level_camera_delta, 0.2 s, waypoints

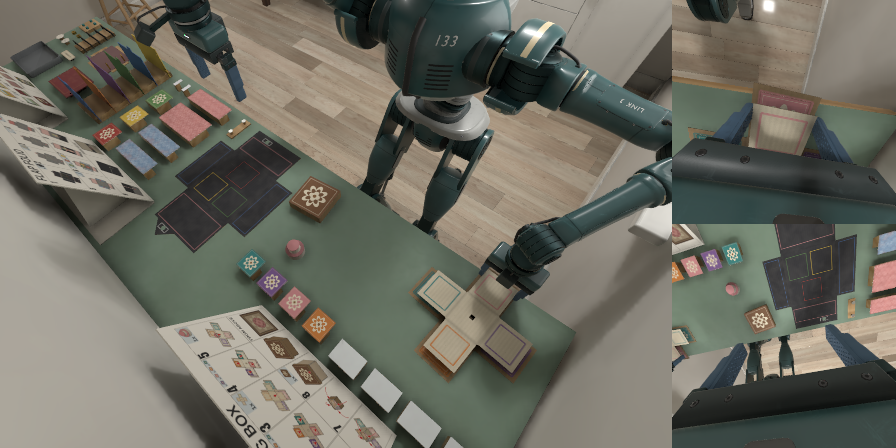R -268 424 583, 0 100 0, -74 0 67, 110. L 332 792 270, 0 100 0, 70 0 -71, 81. Base. Camera 1643, -7 87 49, 100 8 0

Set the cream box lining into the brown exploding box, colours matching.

R500500500 L499507501500500500491 B500500500
